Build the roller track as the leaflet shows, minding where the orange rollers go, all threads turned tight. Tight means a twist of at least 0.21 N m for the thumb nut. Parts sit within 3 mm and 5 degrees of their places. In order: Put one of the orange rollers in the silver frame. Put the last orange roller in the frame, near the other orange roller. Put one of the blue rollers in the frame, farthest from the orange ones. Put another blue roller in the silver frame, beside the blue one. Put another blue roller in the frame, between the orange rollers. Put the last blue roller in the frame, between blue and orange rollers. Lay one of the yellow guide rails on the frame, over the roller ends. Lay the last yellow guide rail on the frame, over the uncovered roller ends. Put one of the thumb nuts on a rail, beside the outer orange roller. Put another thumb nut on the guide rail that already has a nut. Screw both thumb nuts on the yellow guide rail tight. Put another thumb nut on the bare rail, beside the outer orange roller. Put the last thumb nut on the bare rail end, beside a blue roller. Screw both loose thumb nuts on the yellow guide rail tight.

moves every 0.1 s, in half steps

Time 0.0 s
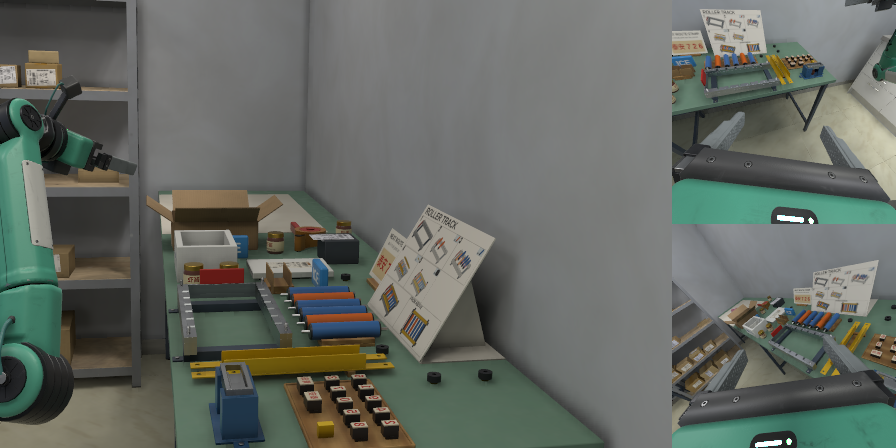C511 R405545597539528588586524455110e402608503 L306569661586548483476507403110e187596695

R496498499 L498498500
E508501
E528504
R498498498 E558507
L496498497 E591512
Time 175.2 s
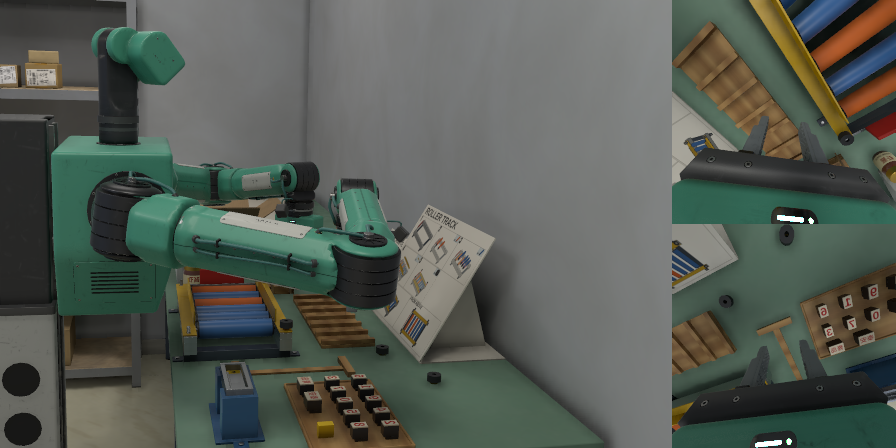C511 R514620638499600500504500400044e513578548 L483623722500600500415500553044e421584792

R598498437500466497500 L571498416500460500500
R598498437501466498500 L571498416498460499500e607498445
R598498437500466500500 L570498418498460499500e599486446
R597498436500466500500 L570496418498460499500e594492439
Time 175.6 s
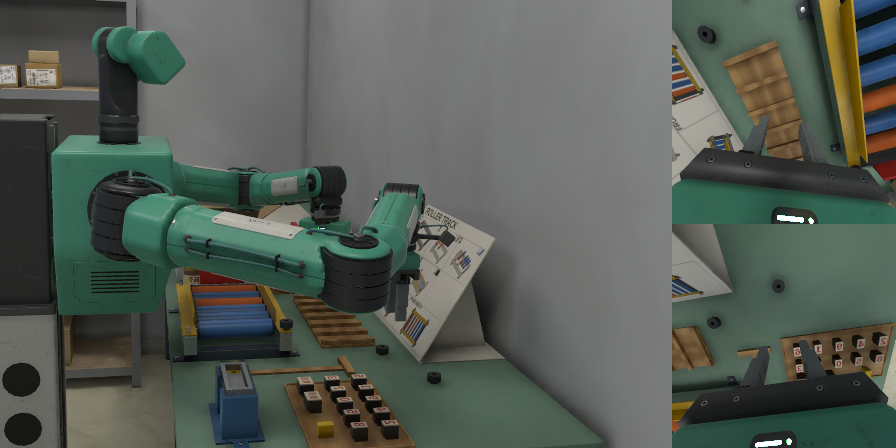C511 R535620626499600500528500404044e509576538 L498623705500600500404500526044e443585781

R594498439498466499500 L570498418500462500500e591492433
R591498442500468497500 L571498419500462500500e585480431
R582498447501470498500 L570498418500460497500e579482428
R560498459501478498500 L567498421500460497500e570494426
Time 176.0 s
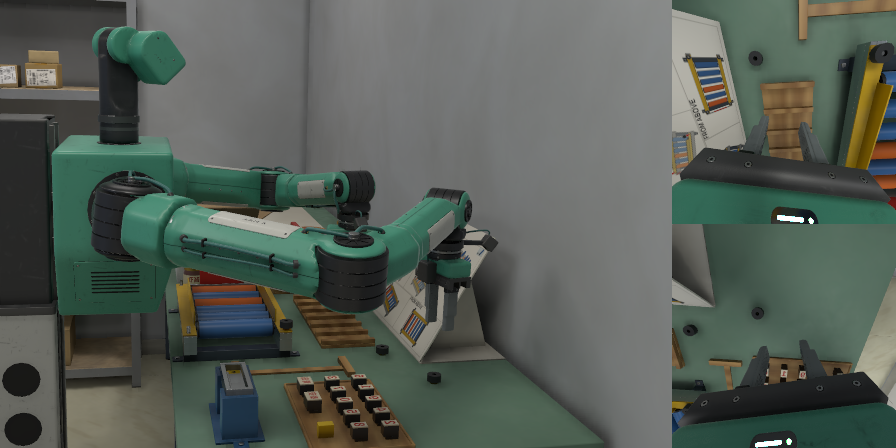C511 R553620614499600500549501413044e507575533 L513623687500600500400500498044e462582767

R537498476500486497500 L563498425498462499500e564504421
R516496490 L553500440498462499500
R504498498498498499500 L538508454498464499500
L533520462498470499500
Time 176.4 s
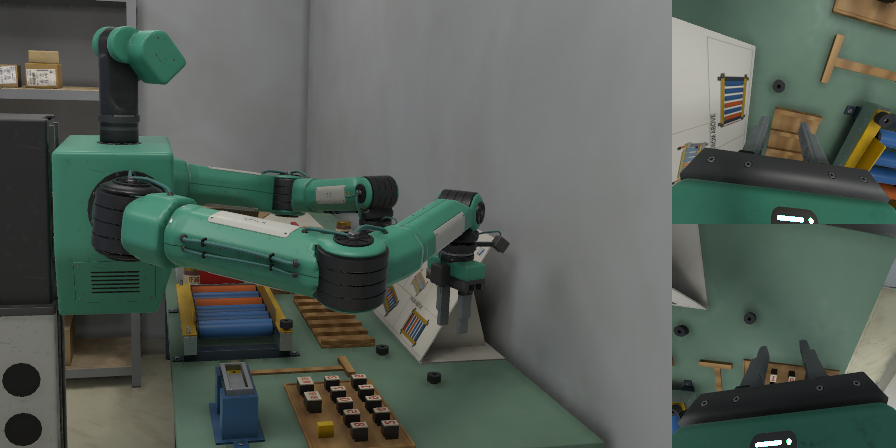C511 R557620611500600500552500415044e507574533 L524624675500600500404500472044e472582753

L532534464500478500500
L526556470500482500500
L517570480501482498500
L507560492500486497500
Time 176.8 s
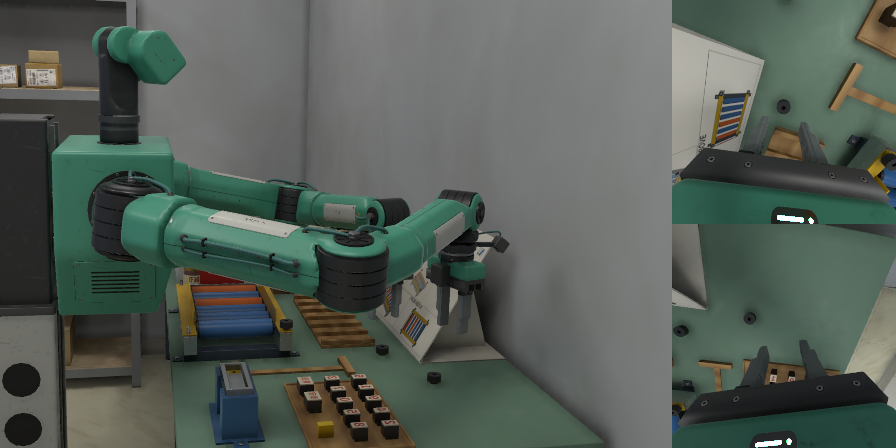C511 R557620611500600500552500415044e507574533 L529636670499600501409500459044e475587746

L498540499498492499500
L497518500498496499500
hold
hold
hold
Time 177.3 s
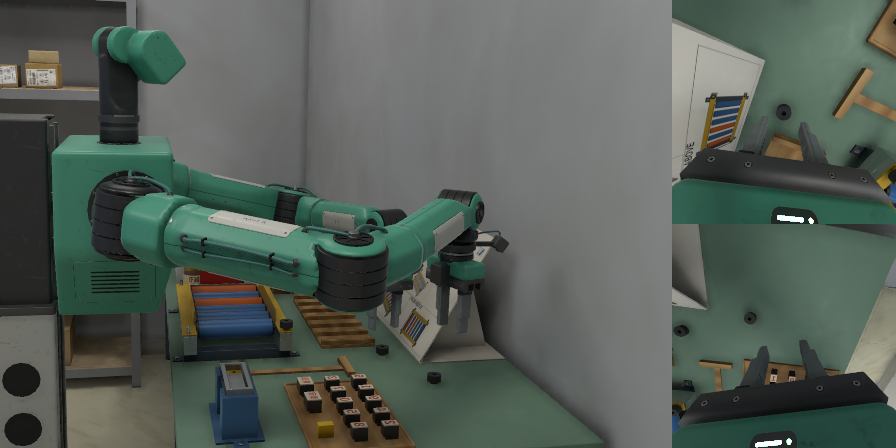C511 R557620612500600500552500415044e507574533 L529640669500600500410500457044e475590745

hold
L497498503
R496498505 L496498505
hold
L497498503
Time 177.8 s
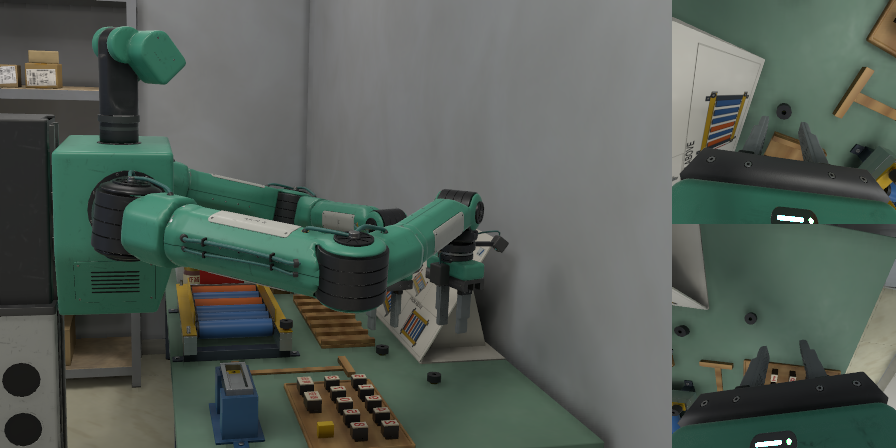C511 R557620612500600500552500415044e507574533 L529640670500600500410500457044e475590746

hold
hold
R499496502 L497512500500496500500
L498528499500490500500
L498544499500488500500
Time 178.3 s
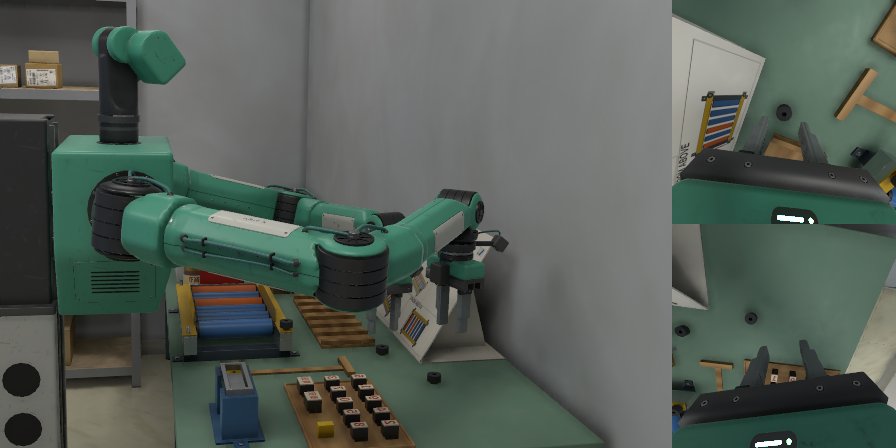C511 R557620612500600500552500415044e507574533 L529643670500600500411500454044e474592746

L500552500500488500500
L499548502
L499534502
L497518500
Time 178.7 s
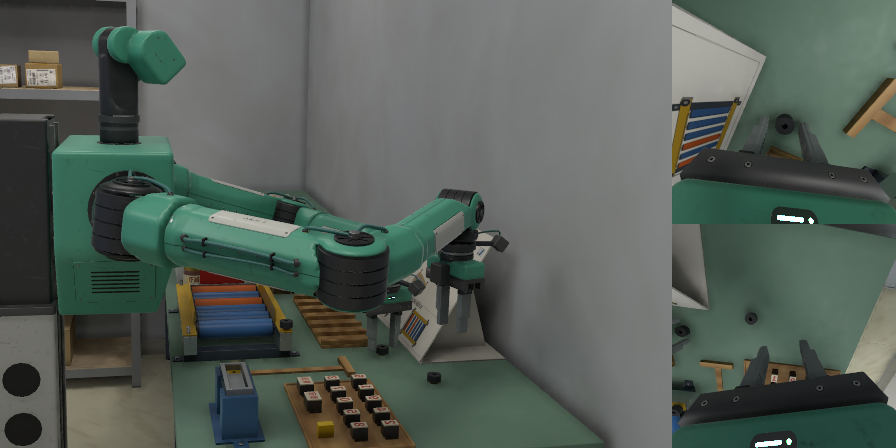C511 R557620612500600500552500415044e507574533 L529652670500600500414500449044e473596745

hold
R497498500
L499498502500500500460
L499498502500500500460
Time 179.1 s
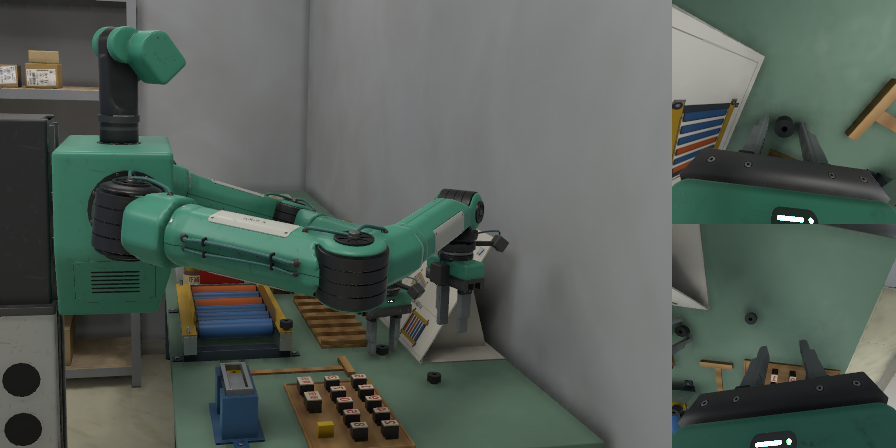C511 R557620612500600500552500415044e507574533 L529653670500600500414500449039e473597745

L497498500500500500461
hold
hold
hold
L499484502500496500500
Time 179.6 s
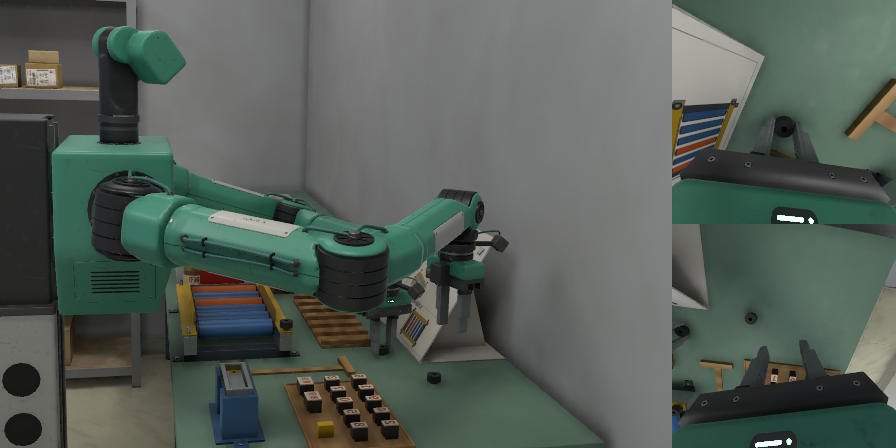C511 R557620612500600500552500415044e507574533 L529653670500600500414500449027e473597744

R497498503 L499464502500492500500
R494498513 L497434503498486499500
R492498527 L493412505500482500500
R485504553 L484398518500478500500
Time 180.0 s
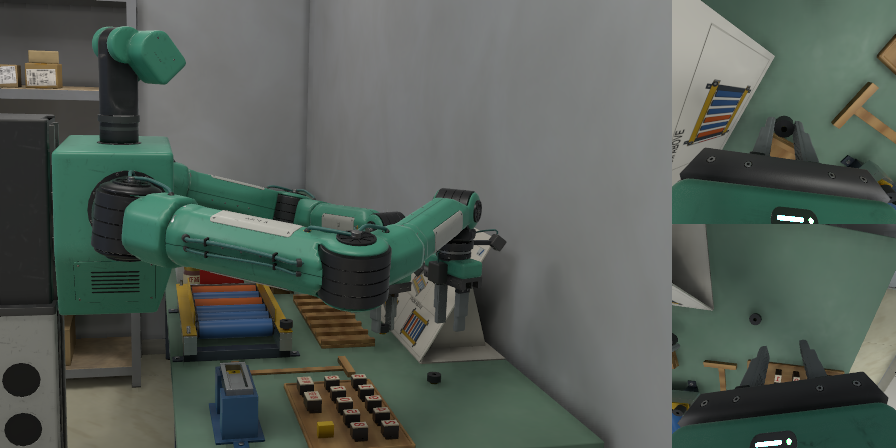C511 R556620616500600500552500415044e508574535 L529639670500600500420500440027e474592746

R482512572 L474400530500478500500
R479534578500498500500 L467422540500478500500
R483552565 L464450543500476500500
R488568540 L464470543500470500500
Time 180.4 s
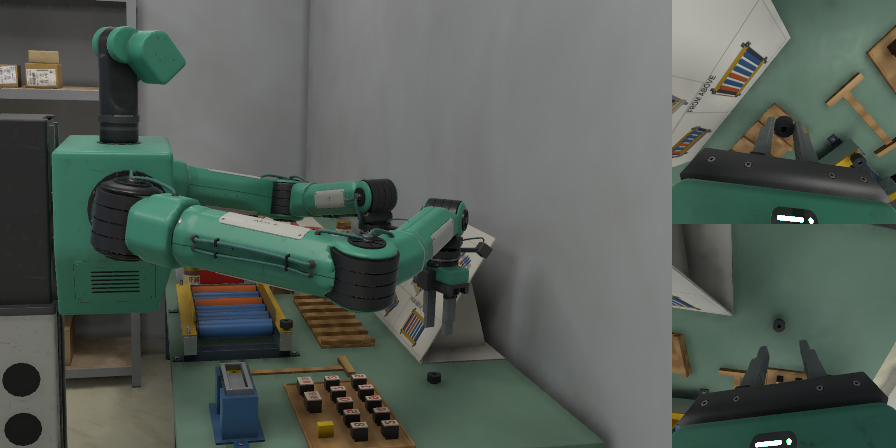C511 R553629630500600500553500415044e512578545 L523625679501600500432500427027e471585753

R494570522 L463480545502464501500e472474547
R495558509 L454488555502462501500e462474555
R496536502 L445492569500462500500e446486567
R497516500 L434498581499460502500
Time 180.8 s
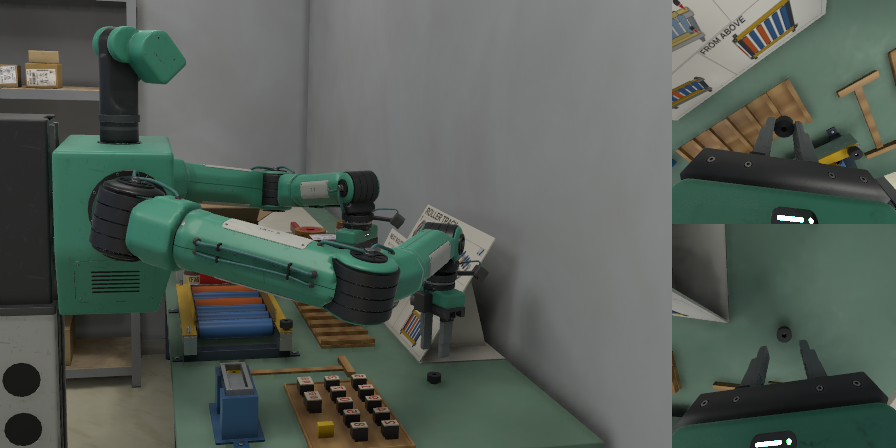C511 R552640631500600500553500415044e512583548 L513623691501600500454501411027e463581765

L428498588499460502500
L426498590500460500500
L428500591502460501500
L428500588502460501500
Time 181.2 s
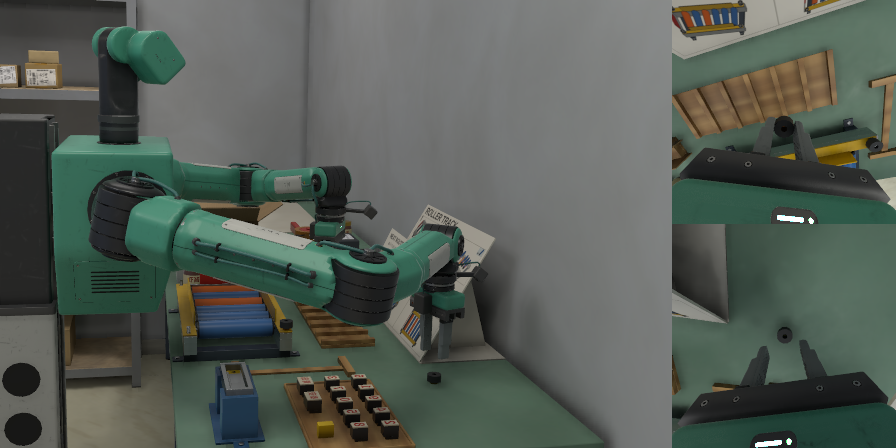C511 R552640632500600500553500415044e512584548 L498623710500600500482500402027e444582781

L429498587502460501500
L428498588500460500500
L429498589499460502500
L429498589500460500500
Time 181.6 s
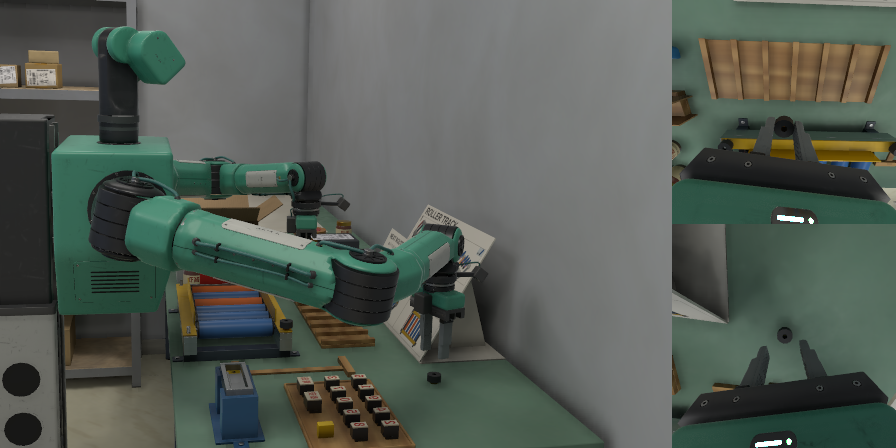C511 R552640632500600500553500415044e512584548 L484623728500600499511499401027e421580793

L429498587502460501500
L428498588502460501500
L429498587500460500500
L429498587500460500500
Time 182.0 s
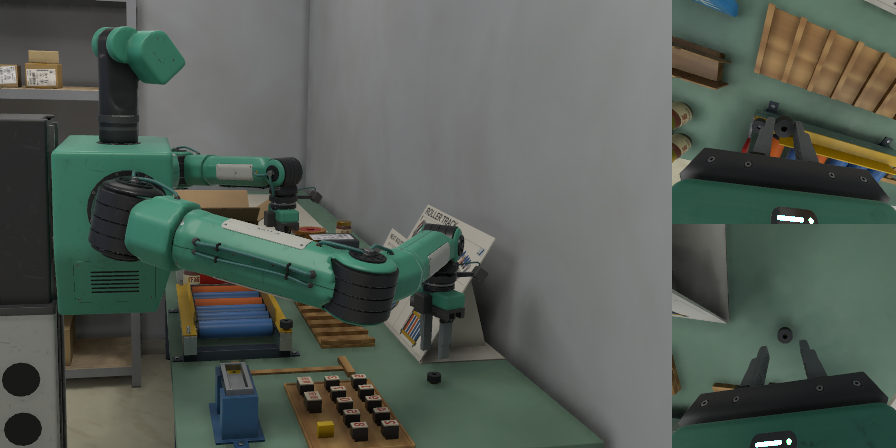C511 R552640632500600500553500415044e512584548 L471623744500600500535500406027e395574798

L429498587500460500500
L432498584502462501500
L438498576502466501500
L454498555500474500500
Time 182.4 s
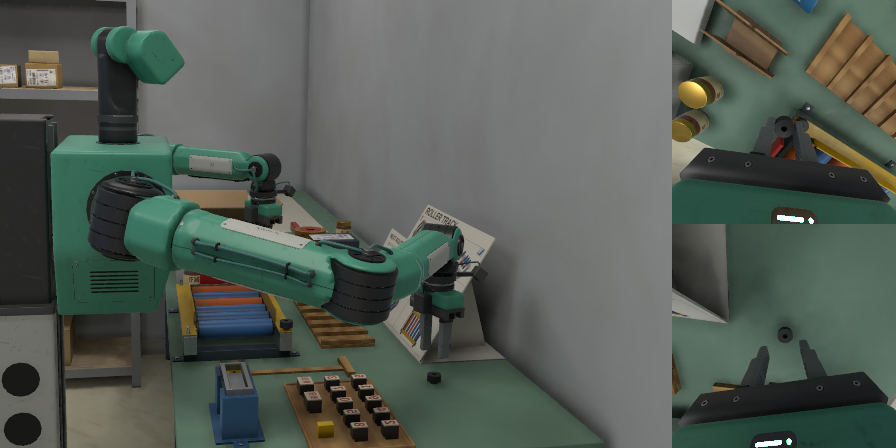C511 R552640632500600500553500415044e512584548 L456623764500600500561500421027e370566797

L470498535500482500500
L485498514
L495498503
hold
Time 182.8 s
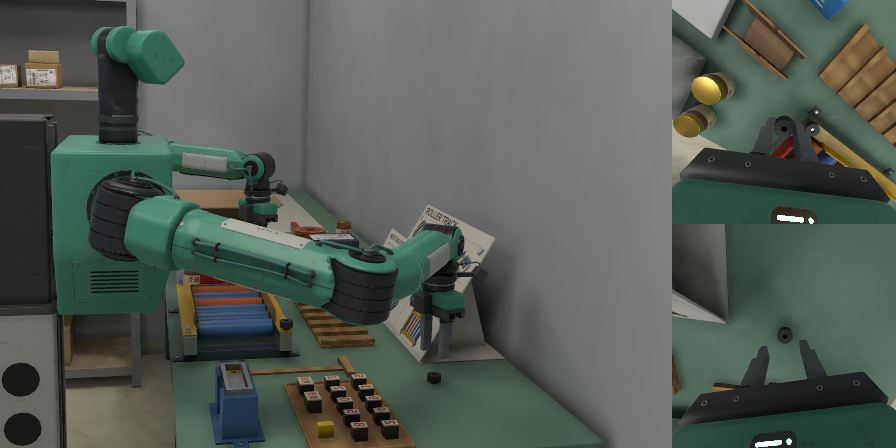C511 R552640632500600500553500415044e512584548 L453623767500600500565500424027e364564795

hold
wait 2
R498498496 L500498494
R500498494
hold
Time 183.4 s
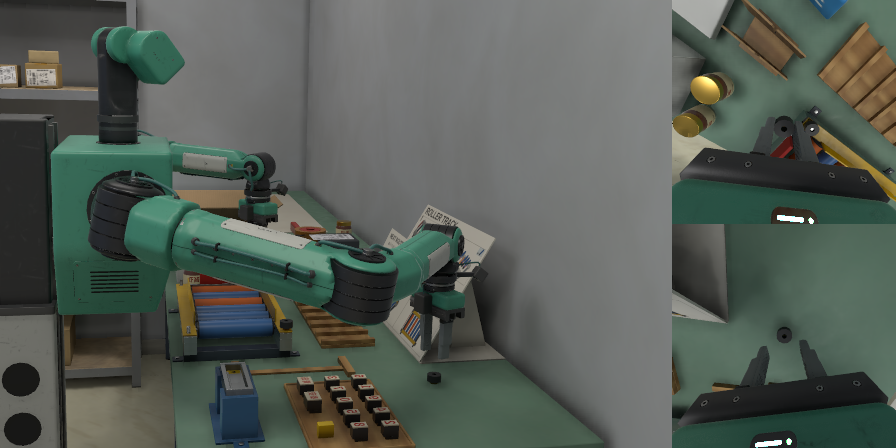C511 R552640632500600500553500415044e512584547 L453623767500600500565500424027e365564796

hold
hold
R500512497
R501528498
R501544498
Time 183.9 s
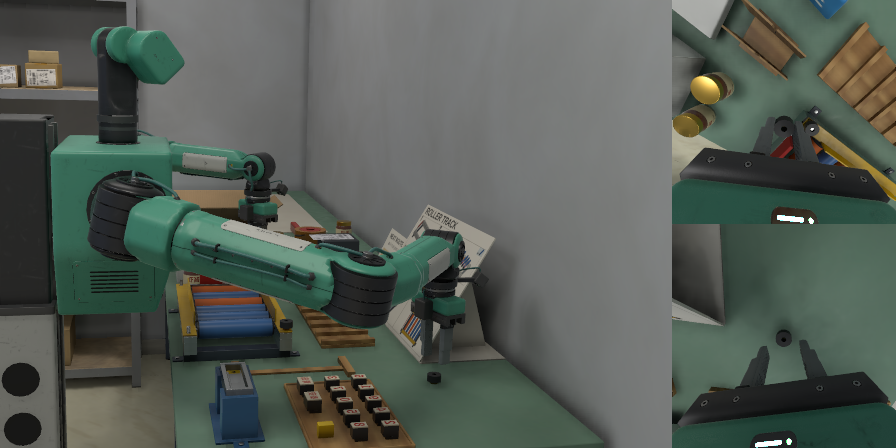C511 R553644632500600500553500415044e511585548 L453623767500600500565500424027e365564796

R500552500
R498548499
R498536496
R500518497
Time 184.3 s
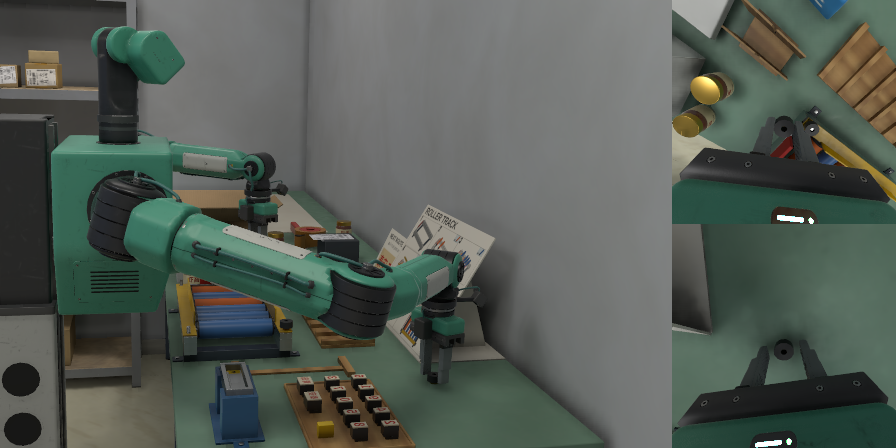C511 R553653632500600500553500415044e511590549 L453623767500600500565500424027e365564796

hold
R498498499
R497498497500498500460
R497498497500498500460
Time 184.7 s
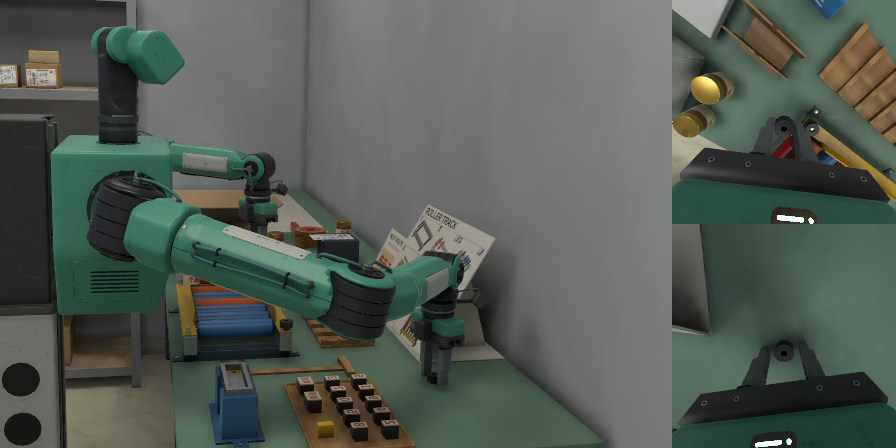C511 R553653632500600500554500416030e511590549 L453623767500600500565500424027e365564796

R498498499500500500460
R500498497500500500490
R500498497500500500490
R498498499500500500490
R498498499
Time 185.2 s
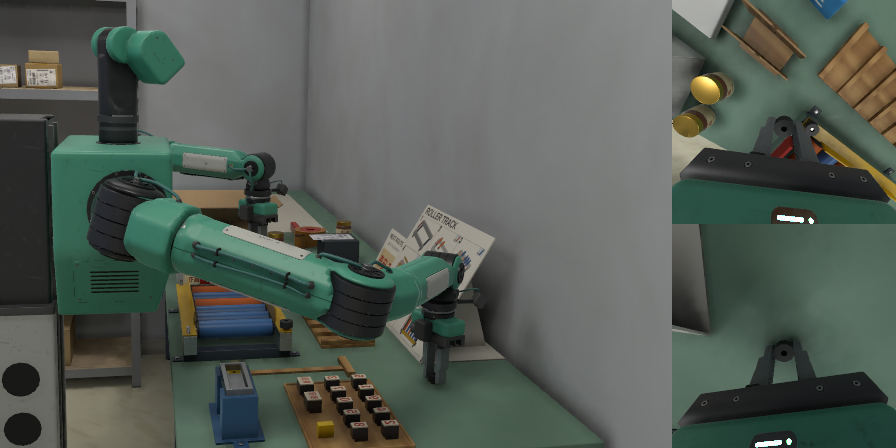C511 R553653632500600500554500416027e511590549 L453623767500600500565500424027e365564796

hold
hold
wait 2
R497484497501496498500
R497468497501490498500
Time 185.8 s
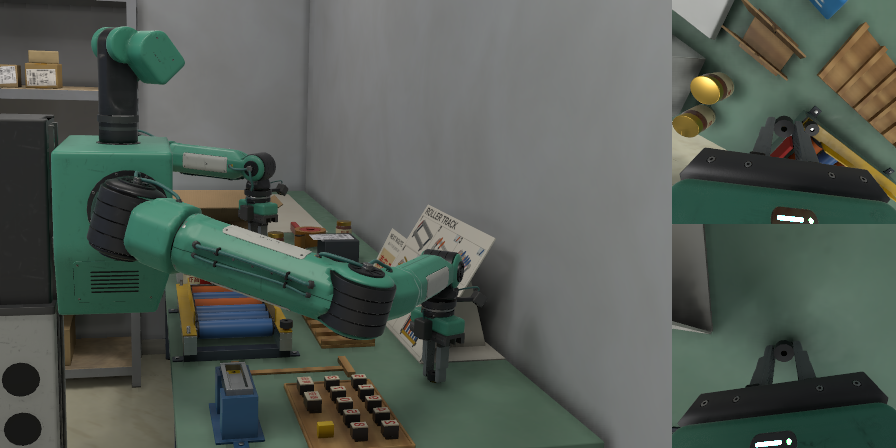C511 R553651632500600500555500417027e511590549 L453623767500600500565500424027e365564796

R498440499500482500500
R496418502500474500500
R483404507500466500500
R471404512500464500500e509450502
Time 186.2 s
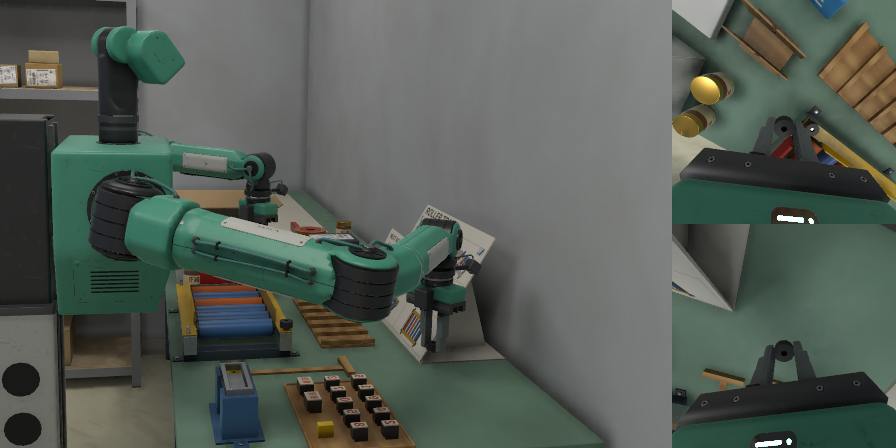C511 R551635633501600500571500429027e512583548 L453623767500600500565500424027e365564796

R463420518500466500500
R457444521499468502500
R460468521500466503500
R467480516502464501500
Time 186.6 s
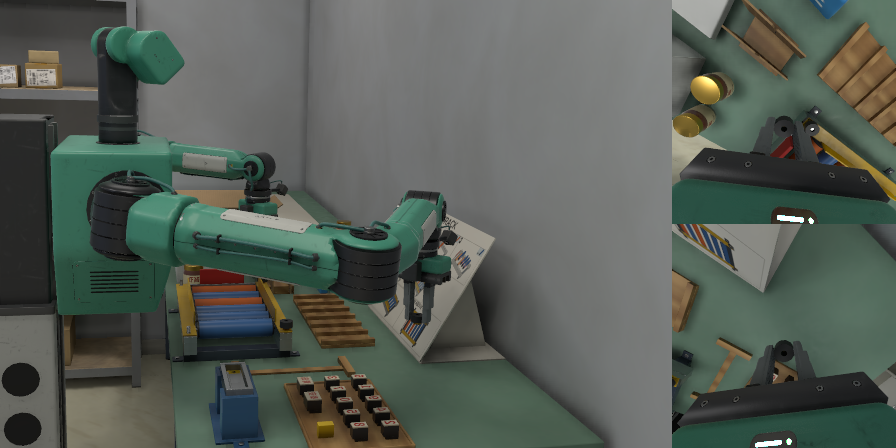C511 R543624637500600500586500449027e513576549 L453623767500600500565500424027e365564796

R468488515500464500500
R464490516500462500500
R457492521500462500500
R449494524500462500500
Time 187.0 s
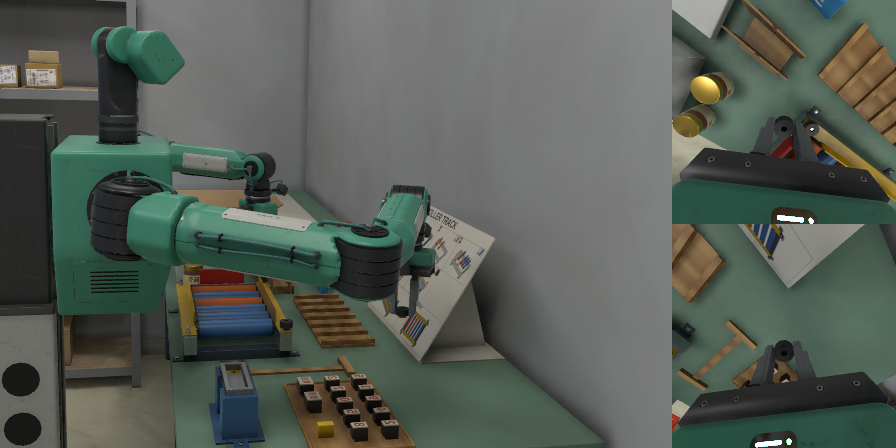C511 R535623641500600500596500474027e514575551 L453623767500600500565500424027e365564796

R442496529500462500500
R441498531500462500500
R441500531500462500500
R440500532502462501500
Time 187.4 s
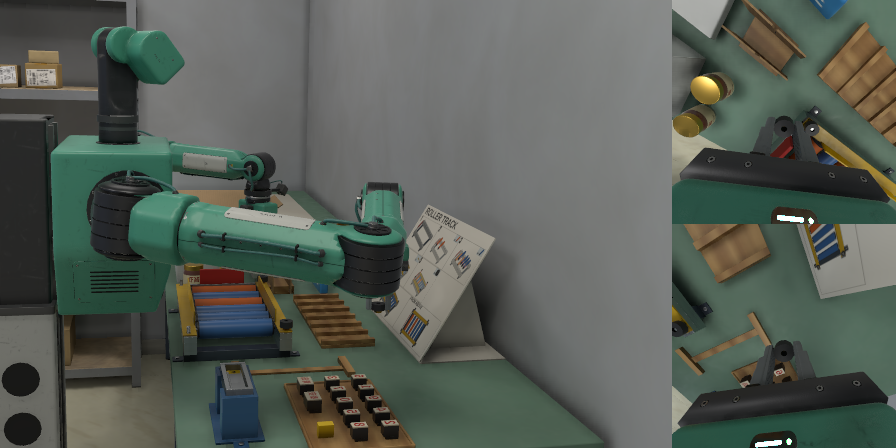C511 R525623647500600500600500498027e515575555 L453623767500600500565500424027e365564796

R437498532502462501500
R438498531500462500500
R440498532500462500500
R440498532500462500500
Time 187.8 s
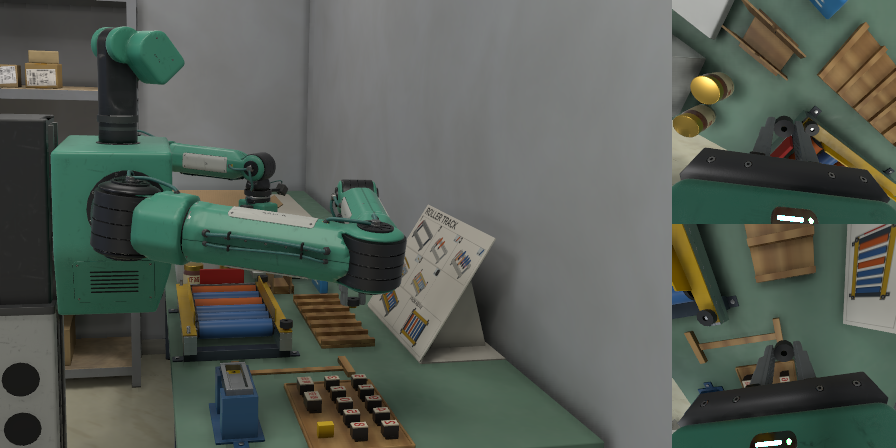C511 R511623655500600500596500528027e516576562 L453623767500600500565500424027e365564796

R440498532500462500500
R438500531500462500500
R438500531502462501500
R438498531502462501500
